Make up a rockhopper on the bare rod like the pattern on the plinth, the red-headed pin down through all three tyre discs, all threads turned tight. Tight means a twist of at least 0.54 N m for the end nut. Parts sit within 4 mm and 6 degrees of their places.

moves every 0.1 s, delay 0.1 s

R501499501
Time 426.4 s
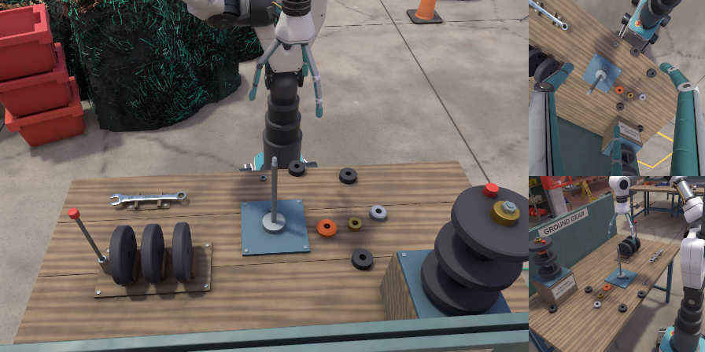C547 R512643453500600500599500512175t500404700i583548700m417548700e429567485

R501496502e496506494
R501488502e493511486
R501481502e492514480
R501479501e493516478
R501485501e495522477
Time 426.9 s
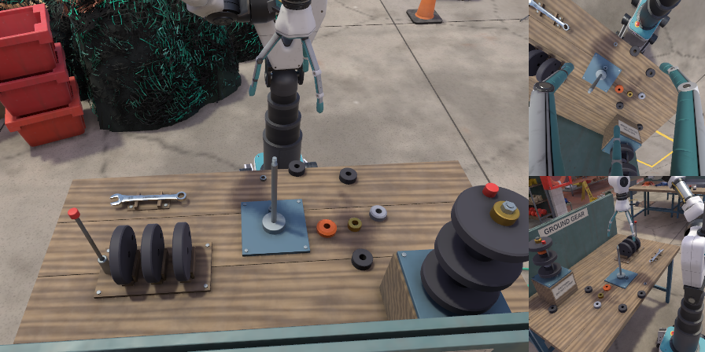C547 R512639453500600500599500512175t500404700i583548700m417548700e428569482

Re497524480
hold
hold
hold
hold
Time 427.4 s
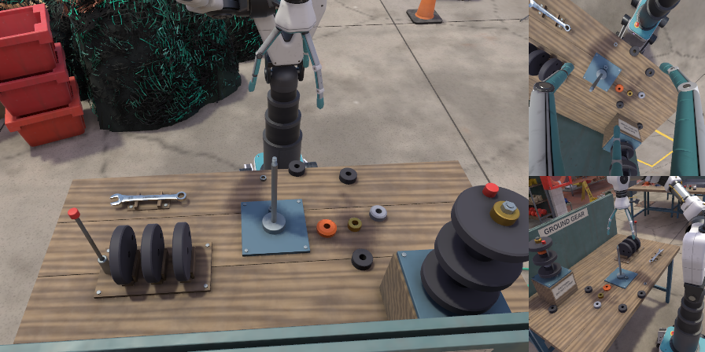C547 R512636453500600500599500511175t500404700i583548700m417548700e427576475

hold
B501502501
B504509506
R502499501 B509521514
B514534521
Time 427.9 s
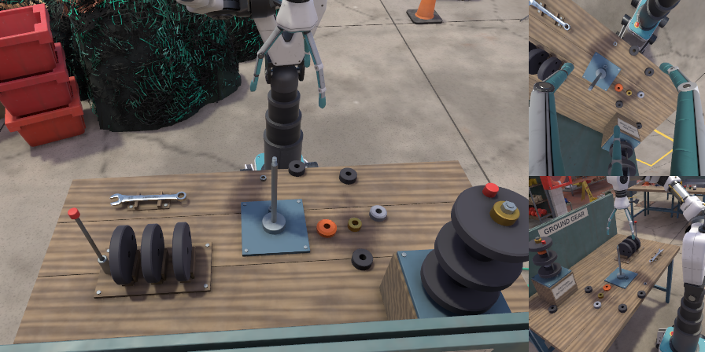C547 R514636453501600500599499513175t500404700i583548700m417548700e429576474

B518545528
B521553533
B523559537
B525561540
B525561541
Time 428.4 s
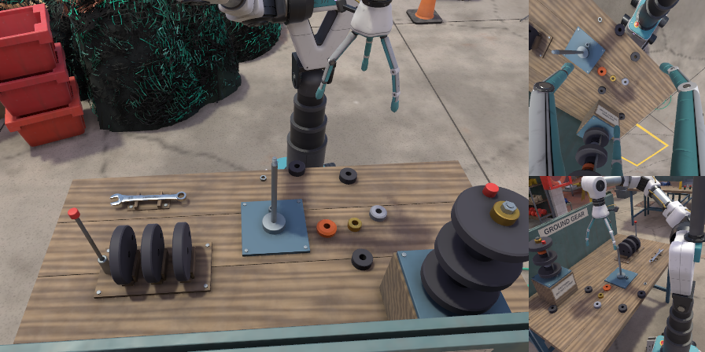C547 R555637447500600500597500524175t500404700i583548700m417548700e465575459

B524559539
B522555536
B520549532
B517540527
B513530520
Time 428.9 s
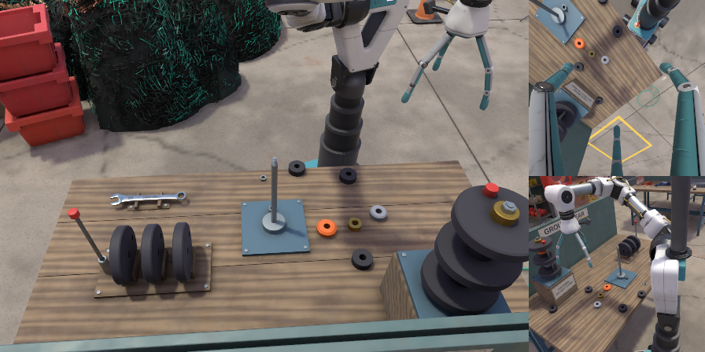C547 R601636446500600500593500536175t500404700i583548700m417548700e509576446

B508518512
hold
hold
hold
hold
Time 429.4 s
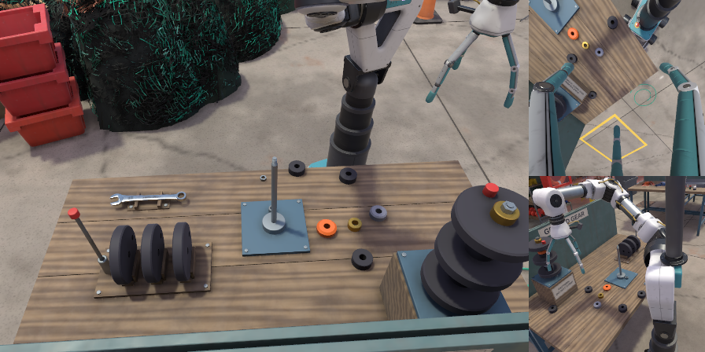C547 R610636447500600500592500539175t500404700i583548700m417548700e521576444

hold
hold
hold
hold
hold
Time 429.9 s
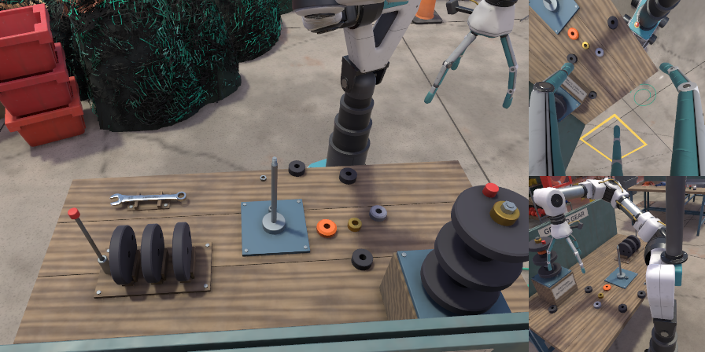C547 R610636447500600500592500539175t500404700i583548700m417548700e522576444

hold
hold
R501499502
R501500504502500499500
R502502506504499497500
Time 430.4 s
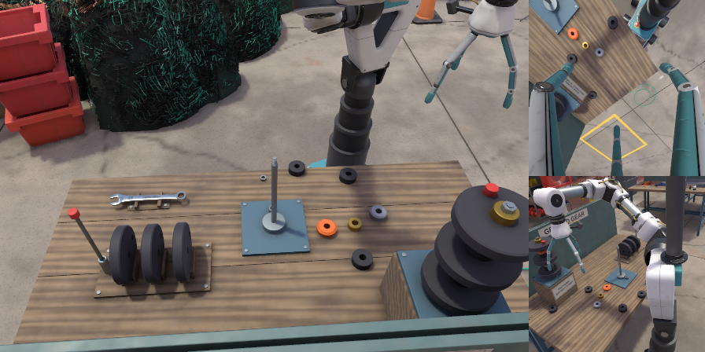C547 R610636447500600501592499539175t500404700i583548700m417548700e522576444

R503504509508499495500
R504505511511499493500
R505505514514499491500
R506504517516499488500
R507503519519499485500
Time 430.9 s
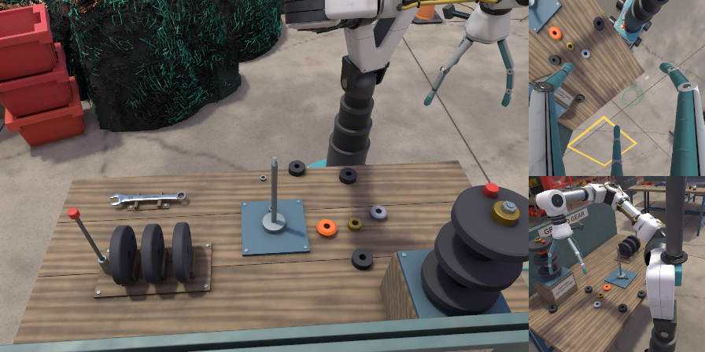C547 R612638452509598515591486539175t500404700i583548700m417548700e518582441

R507500519522500483500e471536493
R507496517524502481500e468539495
R507491515526504478500e464543498
R506486510527506476500e460547501
R503481503528509475500e456548506
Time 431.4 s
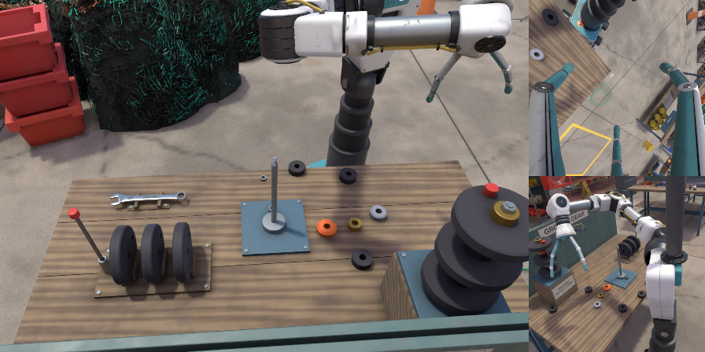C547 R617636461536582545582450526175t500404700i583548700m417548700e507596439

R501477494528513474500
R497474484528516474500
R492473471528520474500
R486475458528524475500
R478480445527529477500
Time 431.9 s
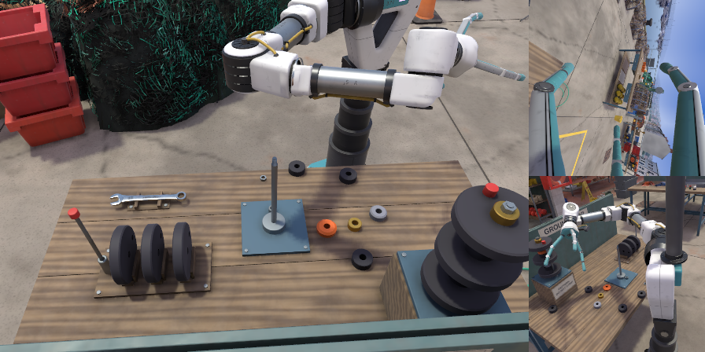C547 R618623455572538559557420482175t500404700i583548700m417548700e487616443

R469486435526532480500
R460495426525536483500
R450507419524538487500
R440519416523540491500
R429531417523541496500
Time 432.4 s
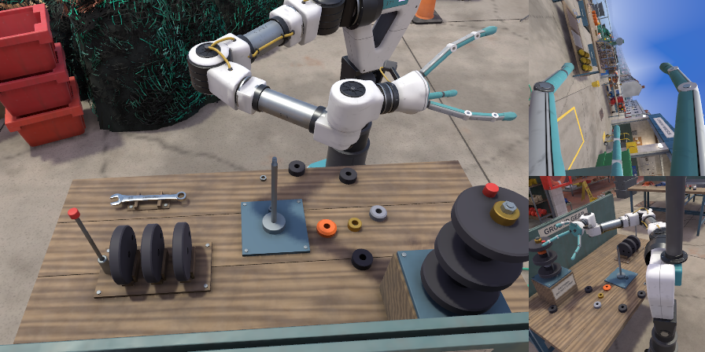C547 R600619417599497514508429430175t500404700i583548700m417548700e461629466

R420542422522542501500
R411551431522542506500
R405559442521541510500
R400564455521539514500e479460554
R396562466524538515500e487449547
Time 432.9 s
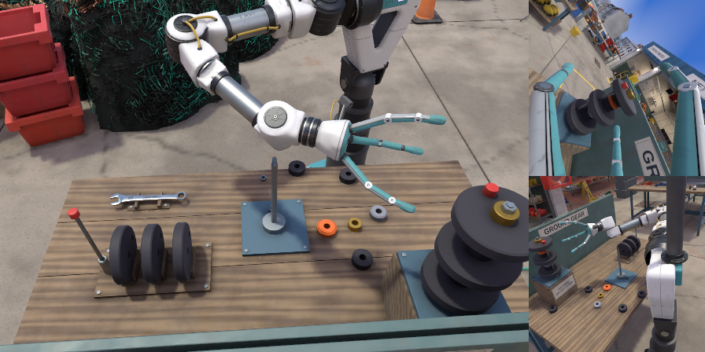C547 R566639385591506460468450419175t500404700i583548700m417548700e449624487

R390554471530540512500e493442542
R384544474532543511500
R388532480529543509500
R390526487525541510500
R394521499523539510500e503475520
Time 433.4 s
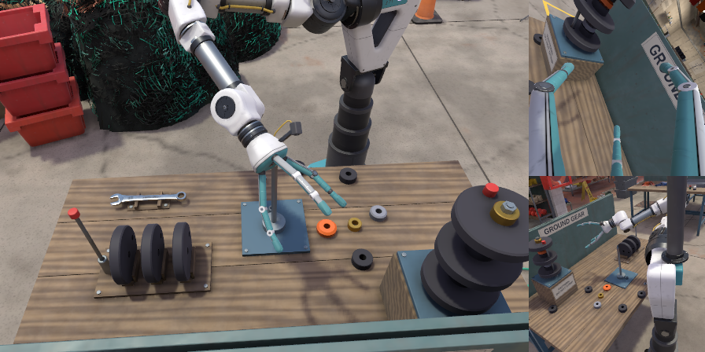C547 R510664370547547425426475438175t500404700i583548700m417548700e445601507

R400516511522537510500e504475518
R408512522521535509500e505476516
R417508529519532508500e505478514
R426505534517530507500e505480513
R435502537516527506500e505482511
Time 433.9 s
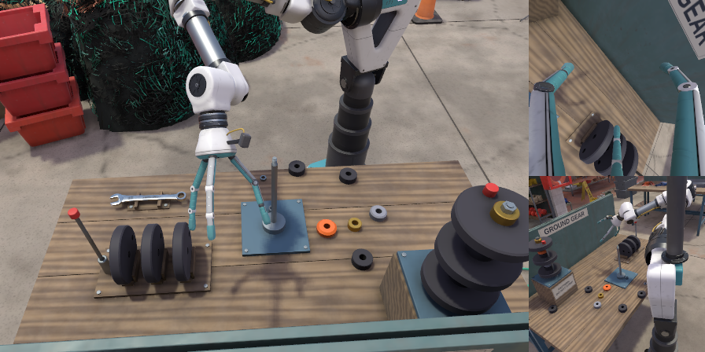C547 R470671377505571430407478471175t500404700i583548700m417548700e447592514

R444500538515524505500e505485509
R453497537513521505500e505486508
R462496536512518504500e505488506
R469495532510516504500e504490504
R477495527508513503500e503493503
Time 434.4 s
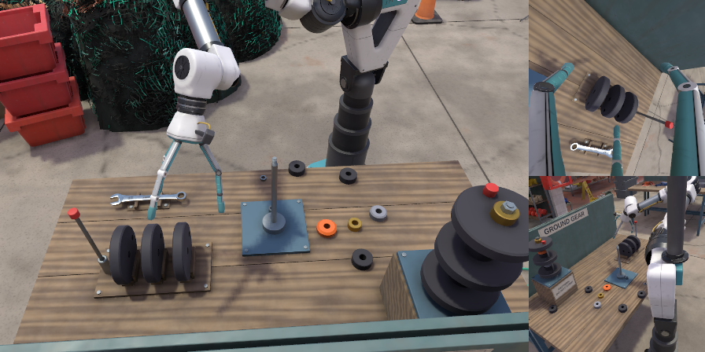C547 R444672396478584450403474500175t500404700i583548700m417548700e450584520

R482496521506510502500
R488497515504506501500
R494497509503504501500
hold
hold
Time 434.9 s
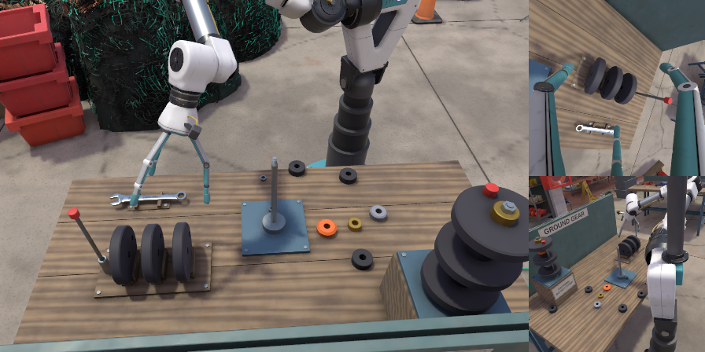C547 R439672402472586458404472508175t500404700i583548700m417548700e451582521

hold
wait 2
R502498502
R502497502
hold
hold
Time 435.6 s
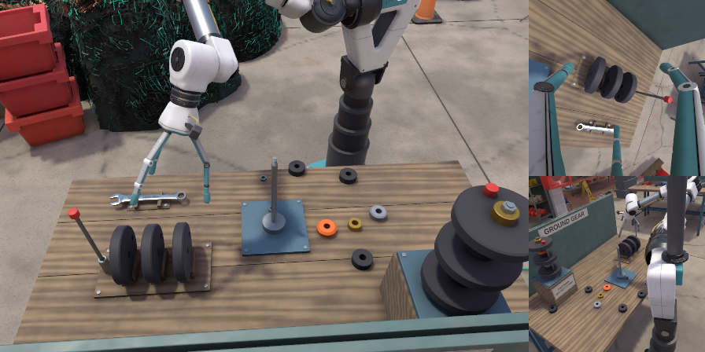C547 R439671402471586459404472508175t500404700i583548700m417548700e451581521

hold
R501499502t500503500i497498500m503498500
R501500502t500509500i492496500m508496500
R501502502t500512500i490494500m510494500
R501504501t500511500i490494500m510494500
R501505501t500511500i491494500m510494500
R501507501t500511500i490495500m510495500
